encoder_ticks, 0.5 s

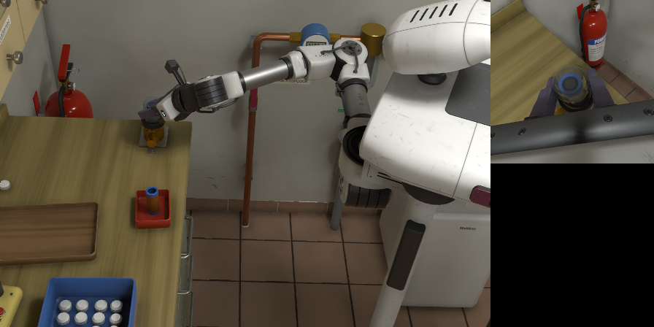R joints 69 101 -84 123 -129 66 73, 818 -70 92, 81 -10 -58, -12 -99 1, 43. Torso joints 529. Base. Camera 95 1059 1142, 28 -68 -68, -91 -41 4
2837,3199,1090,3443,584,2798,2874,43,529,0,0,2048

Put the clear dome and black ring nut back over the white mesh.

2837,3196,1087,3444,579,2798,2876,72,529,0,0,2048
